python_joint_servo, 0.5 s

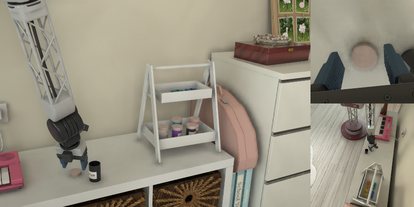R joints -36 28 53 83 -73 -7 -126, 642 474 42, 19 28 -94, 82 -57 0, 64. Camera 416 -648 656, 42 85 -32, 90 -43 3
arm.servo_j([-0.623, 0.493, 0.921, 1.444, -1.268, -0.121, -2.200])
arm.gripper.move(0.064)

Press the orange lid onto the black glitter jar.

arm.servo_j([-0.624, 0.500, 0.973, 1.387, -1.248, -0.120, -2.215])
arm.gripper.move(0.034)
